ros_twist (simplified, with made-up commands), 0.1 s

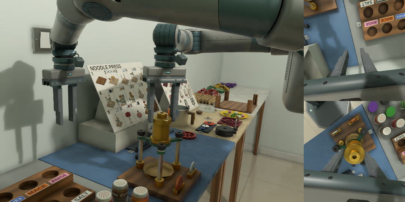R 468 97 218, 0 0 -100, 67 74 0, 65. L 753 228 194, 0 0 -100, 12 99 0, 38. Base. Camera 151 808 449, 44 -87 -22, -89 -46 5

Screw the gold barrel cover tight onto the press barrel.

right_twist: {linear: {x: 0.000, y: 0.000, z: 0.000}, angular: {x: 0.00, y: 0.00, z: 0.00}}
right_gripper: {position: 0.045}
left_twist: {linear: {x: 0.000, y: 0.000, z: 0.000}, angular: {x: 0.00, y: 0.00, z: 0.00}}
left_gripper: {position: 0.038}
cmd_vel: {linear: {x: 0.000, y: 0.000}, angular: {z: 0.00}}
